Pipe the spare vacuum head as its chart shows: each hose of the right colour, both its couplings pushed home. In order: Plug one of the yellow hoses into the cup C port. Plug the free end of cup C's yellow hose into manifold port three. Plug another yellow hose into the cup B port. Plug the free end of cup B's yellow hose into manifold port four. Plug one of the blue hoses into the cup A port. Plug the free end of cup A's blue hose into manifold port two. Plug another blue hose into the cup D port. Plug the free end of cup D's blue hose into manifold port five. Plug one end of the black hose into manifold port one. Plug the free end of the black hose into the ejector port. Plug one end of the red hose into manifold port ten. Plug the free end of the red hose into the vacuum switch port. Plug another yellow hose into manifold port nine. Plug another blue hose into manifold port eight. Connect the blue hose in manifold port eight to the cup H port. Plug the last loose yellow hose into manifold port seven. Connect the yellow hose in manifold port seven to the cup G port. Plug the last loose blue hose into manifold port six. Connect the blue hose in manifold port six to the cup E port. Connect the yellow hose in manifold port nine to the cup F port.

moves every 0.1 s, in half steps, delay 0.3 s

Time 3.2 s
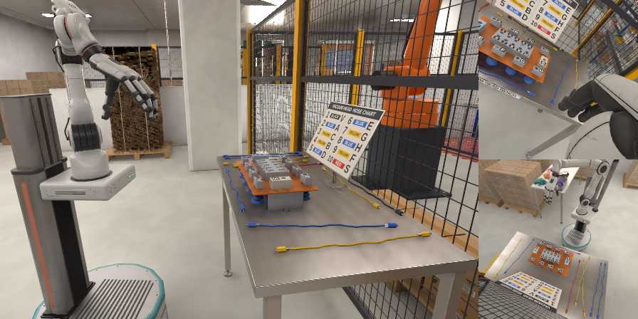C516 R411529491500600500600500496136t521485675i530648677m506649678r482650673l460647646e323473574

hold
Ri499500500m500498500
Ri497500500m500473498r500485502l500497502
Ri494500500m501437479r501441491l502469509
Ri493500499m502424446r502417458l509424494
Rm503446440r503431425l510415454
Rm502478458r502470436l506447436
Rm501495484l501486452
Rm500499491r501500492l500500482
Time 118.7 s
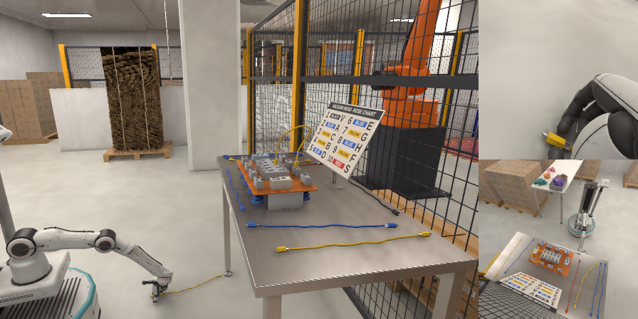C516 R357843635477597493469500595010t525544653i525589655m509562595r486558585l470558576e322705584

Ri500497499r500501496l500501497
Rt500503500i500497500m500501497l500501498
Rt500503500r499502498
Rt500505499i500496499r500501499
R500494500t500507497i501493497m500499502r500500501l501499502
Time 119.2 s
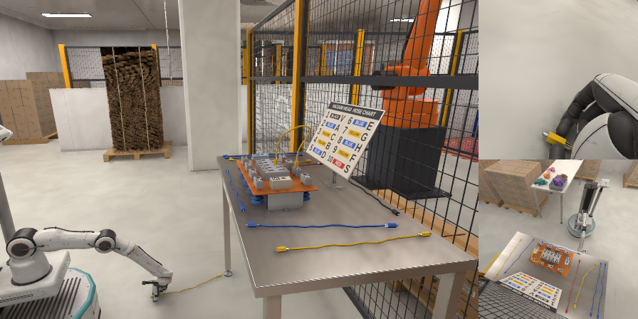C516 R357843635477597493469500595003t525549652i526584654m509563591r486560581l469559573e322706584

R498486499t500504499i500496499m500499504r500499503l501498503
R500480500m500499505r500499504l501498504
R500478500t500503500i500497500m500499504r500499503
R500472500t501504499i501496499m500500502
R499464502t501505499i501495498m500501500r500500499l501500500
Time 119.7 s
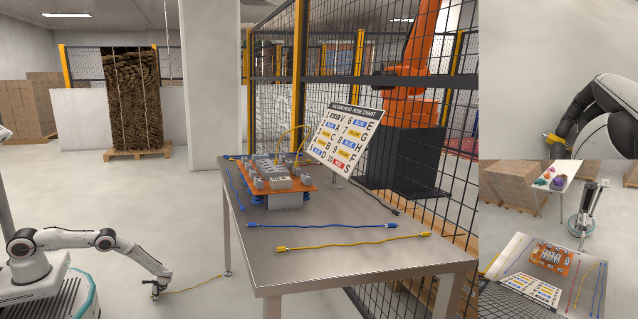C516 R357841635477597493469500595000t525552652i526581654m509563592r486560583l469558575e322704584

R501444504499498502500t501506498i501494497m500501499l501501499
R498424508t501507498i501493497m500500498r500501498l500501498
R495410509499498502500t501508497
R494404513i502492497
R494402515499498502500t501509496i502491496m500500501l501500501
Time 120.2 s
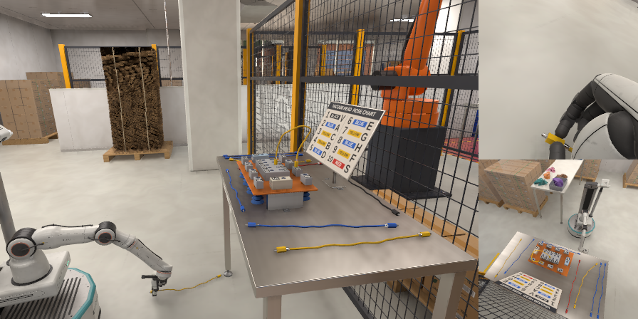C516 R356828635477597492469500595000t525552654i526581655m509563594r486560584l469558576e323690585

R491400516501496502500t501510496i502490496r500499501
R491400516t501511495i501490495
R491404516501498502500t501512495i501489494m500500501
R491404516502498501500i501488494
R491402516502498499500t502513494
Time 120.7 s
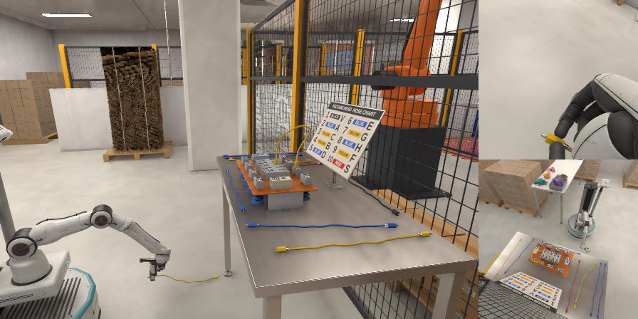C516 R355802639477597493467499594000t525553654i527581656m509563594r486559584l470558576e320666586

R489402518502496499500i503487493
R489402518505496497500
R490404516505496497500t502514493i503486492m500500499
R490402516505496495500
R490404516506494493500t502516492i502485491r499501499
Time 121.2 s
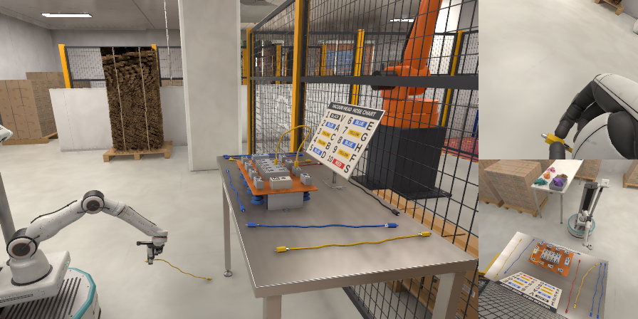C516 R352778644480598494465498594000t525553654i526581656m509562595r486559584l470558576e313650586

R490404516506492491500
R490402516508492492500
R490402514509492490500t502517491i503484491m500501499r500500499l500500499
R488402513509490488500
R488402513510490486500t503519490i504483490m500501498r500501498l500500498
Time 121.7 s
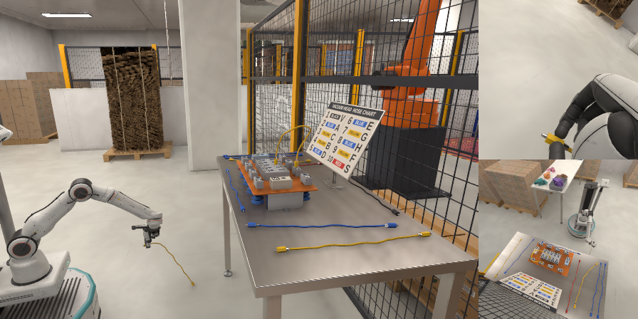C516 R350749649488599500459495591000t525553655i526580656m509562594r485560583l469558576e300629583

R488402513512490485500i504482490r500501498
R489402511512488485500i501481489l501501499
R489402511512488485500t502520488m500500499r500501499l501501499
R489402511513488483500t504521487i495482488
R487402511513488481500m500500499r500500499
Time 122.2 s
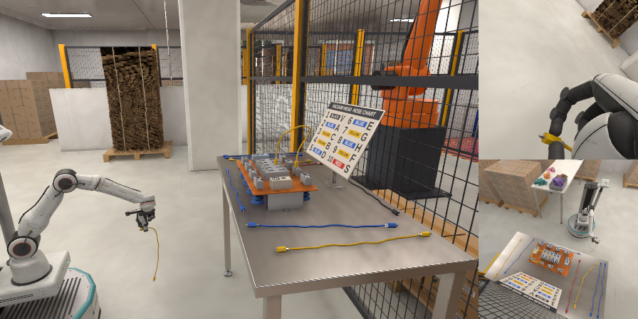C516 R348723653502599510449492586000t524553655i535578656m509564591r486560581l469558574e286616577

R487404511513488481500t506521488m500500499
R487402511513488481500i503481488m500500498r499500498l500500499
R487406509513488481500t506517491i502485491r499501498
R485404508514488479500t505519489i503483489
R485406508514488479500t505517490i503486491
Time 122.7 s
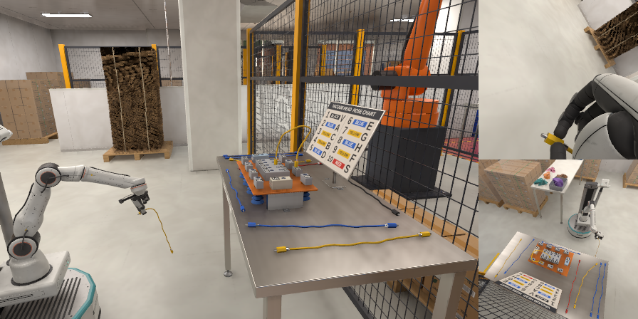C516 R345697657519595524439492579000t523553655i526580657m509564590r486561580l469559573e271607571

R485404508514488479500t505517491m500501499
R485404508514488479500t504513493i502490494r500501499l500501499
R486408507516488479500
R486410507516490479500t503512493i502491495l501500500
R488428505513492483500t503514492i502489494m500500501
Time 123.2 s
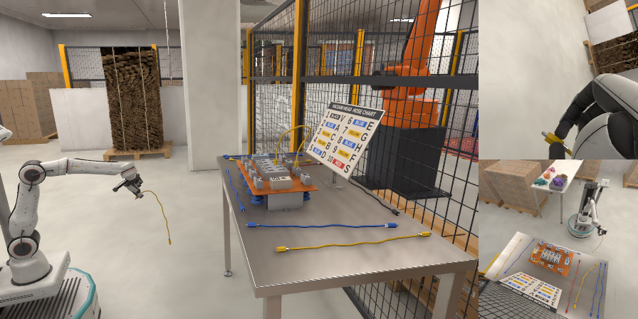C516 R342671661534586539429496570000t525552655i526580656m509564588r485561579l468560572e259602564

R491446504508494486500t503513493
R496472501504496493500i502490495
Rt503512494i501491496
Rt504513493i502490495
Rt503512494i501491496
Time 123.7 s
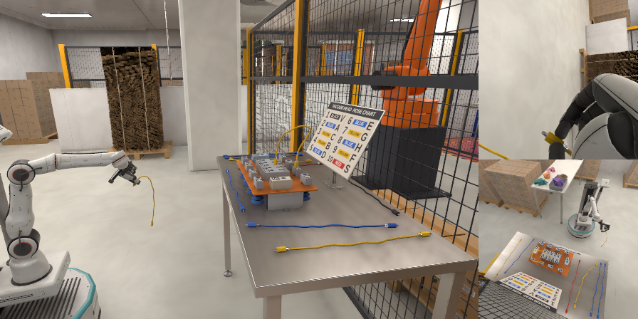C516 R340653663543576549424500565000t525552655i526580656m509565589r486562579l469560572e252601561

hold
hold
hold
hold
hold
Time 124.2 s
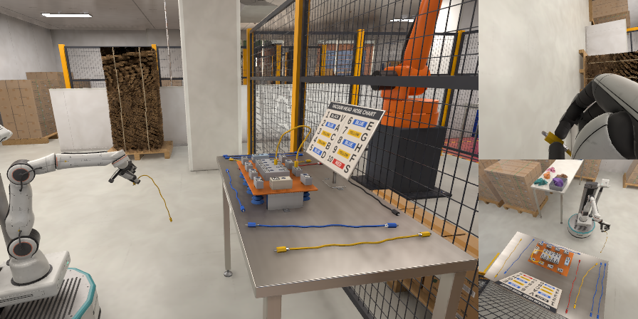C516 R340654663542576550424500565000t525552655i526580656m509565589r486562579l469560572e252601561

hold
hold
hold
hold
hold
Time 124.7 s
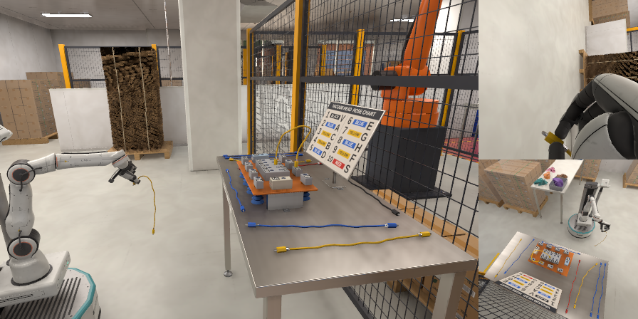C516 R340654663542576549424500565000t525552655i526580656m509565589r486562579l469560572e252601561

hold
hold
hold
hold
R499496498
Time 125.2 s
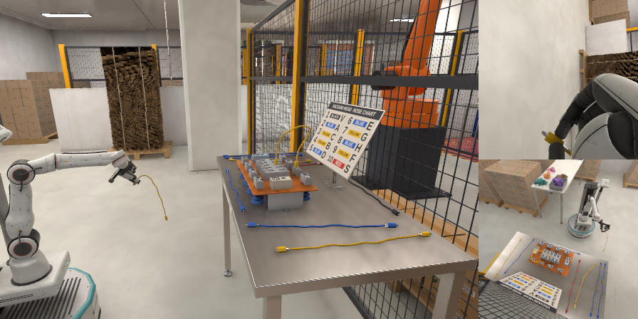C516 R340654663542576550424500565000t525552655i526580656m509565589r486562579l469560572e252601561

R499488498e498490499
R501478498e498480499
R501470498e498472499
R501466498e498464499
R499456498e498458499
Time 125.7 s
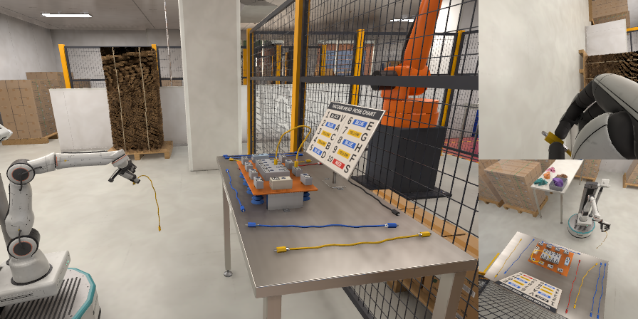C516 R340652663542576550424500565000t525552655i526580656m509565589r486562579l469560572e252600561

R498450499e498456499
R498442499e498458499
R499450498e498460499
R501456498e498460499
R501460498e498460499
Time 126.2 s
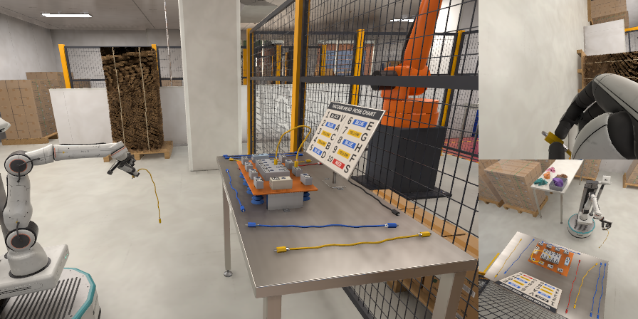C516 R340639663542576549424500565000t525552655i526580656m509565589r486562579l469560572e252588561

R501460498e498460499
R501458498e498460499
R498460499e498460499
R498458499e498460499
R499458498e498458499
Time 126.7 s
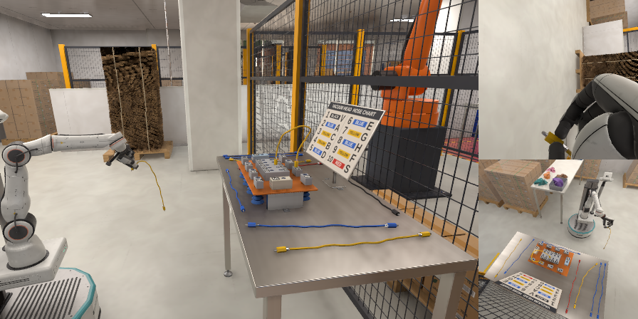C516 R340628663542576549424500565000t525552655i526580656m509565589r486562579l469560572e252577561

R501456498e498458499
R501458498e498458499
R499456498e498458499
R499456498e498458499
R499456498e498458499
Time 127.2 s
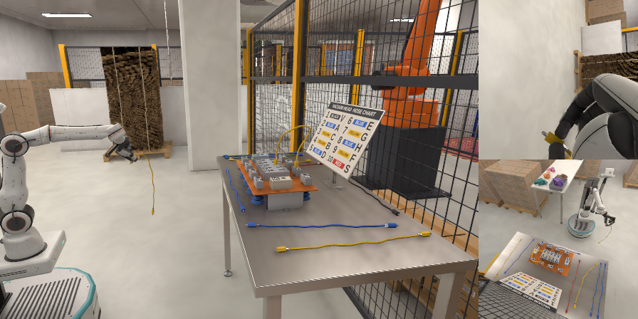C516 R340617663542576549424500565000t525552655i526580656m509565589r486562579l469560572e252565561

R500456500e498458499
R500456500e498458499
R499454498e498456499
R499454498e498456499
R499458498e498458499
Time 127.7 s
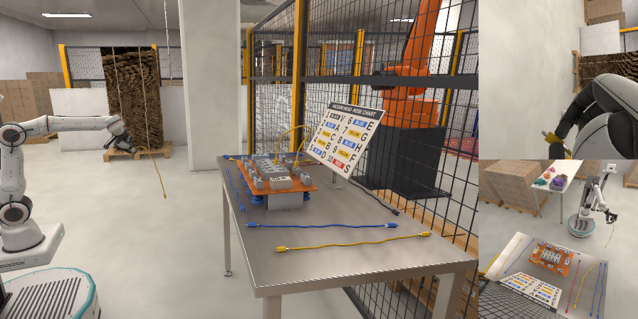C516 R340605663542576549424500565000t525552655i526580656m509565589r486562579l469560572e252554561

R501458498e498458499
R499456498e498458499
R499452498e498456499
R499454498e498456499
R501458498e498456499
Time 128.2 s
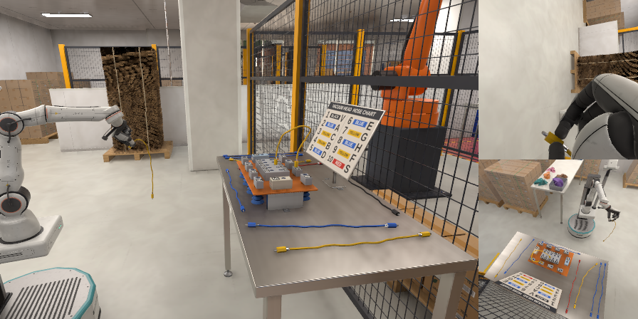C516 R340594663542576549424500565000t525552655i526580656m509565589r486562579l469560572e252542561

R501466498e498458499
R499476498e498466499
R499484498e498480499
hold
hold
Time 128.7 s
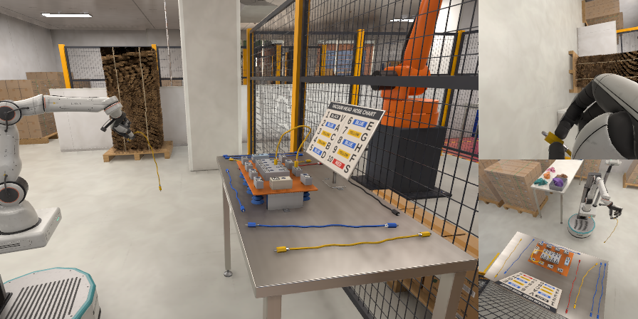C516 R340584663542576549424500565000t525552655i526580656m509565589r486562579l469560572e252531561

R499496498502500499500t503512493i501492496r500499500
hold
hold
hold
hold
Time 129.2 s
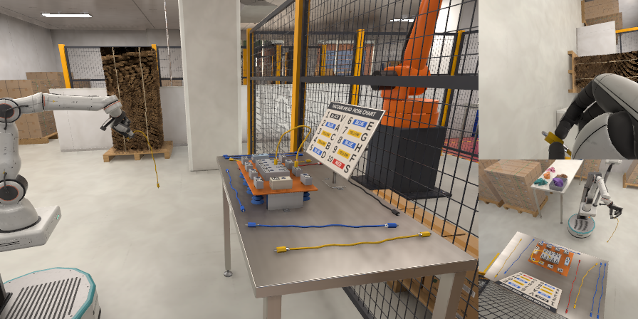C516 R340583663543575550424500565000t525552655i526580656m509565589r486561579l469560572e252530560

hold
hold
R501492498
R501484498e502486501
R499474498e500474500
